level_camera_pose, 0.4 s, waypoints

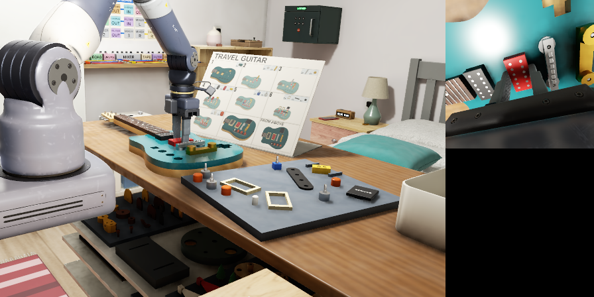R -105 301 1198, 0 100 0, 61 0 -79, 33. Base. Camera 354, 1 26 97, 100 -4 0
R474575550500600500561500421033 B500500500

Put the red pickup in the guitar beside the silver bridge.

R474576550500600500562500422048 B500499500
